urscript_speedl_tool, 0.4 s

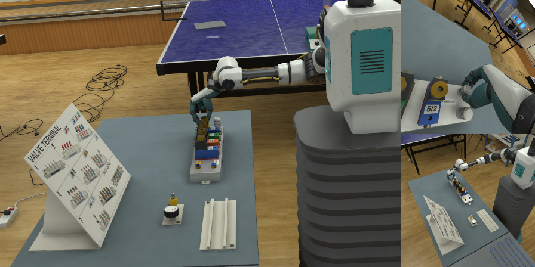R -56 725 1990, -2 100 0, -89 -1 45, 15, tips 14 31 124, 26 61 126, 6 62 125, -10 42 56, -22 42 51. Base. Camera 795, -3 36 93, 100 9 0

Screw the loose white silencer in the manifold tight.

speedl(in_tool([0.000, 0.000, 0.000, -0.01, 0.00, 0.33]), a=5)
rq_move(254)
set_thumb([0.003, 0.002, -0.002])
set_index([-0.001, -0.002, -0.002])
set_middle([0.000, 0.000, 0.000])
set_ring([0.000, 0.000, 0.000])
set_little([0.000, 0.000, 0.000])
set_base([0.000, 0.000, 0.000])
